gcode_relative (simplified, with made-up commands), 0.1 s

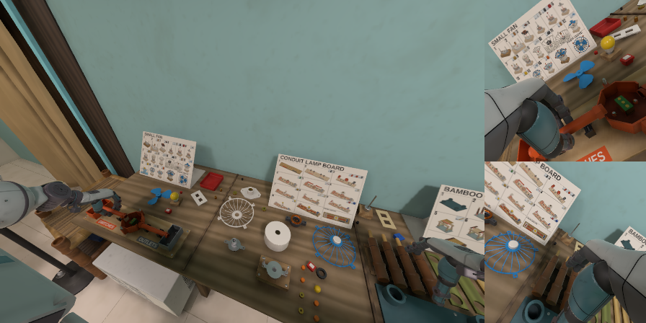R 494 -430 990, -7 0 -100, 100 0 -7, 119, tips 21 -14 152, 30 130 154, 6 130 154. L 382 821 867, 0 1 -100, -100 0 0, 15, tips 21 -38 153, 34 -73 154, 9 -73 153. Base. Camera 122 29 1555, 76 27 -60, 34 -94 0

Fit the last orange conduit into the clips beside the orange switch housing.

T2 G91 G1 X0.0 Y0.2 Z-3.0 A0.0 B0.0 C0.0 S0.5
